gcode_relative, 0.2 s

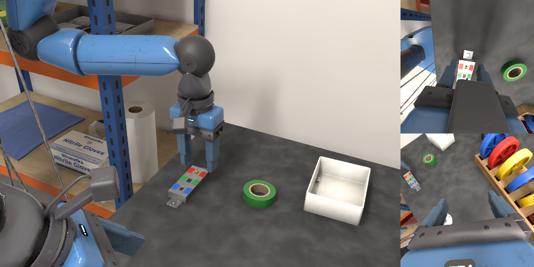R 460 -70 939, 40 59 -70, 84 -54 3, 94. L 332 280 839, 4 1 -100, 100 2 4, 50. Camera 674 -323 1330, -42 74 -52, 87 49 0

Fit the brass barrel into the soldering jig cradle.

T1 G91 G1 X0.1 Y-0.1 Z0.0
T2 G91 G1 X-4.4 Y-1.2 Z22.6 A1.9 B-6.5 C-0.1 S52.2
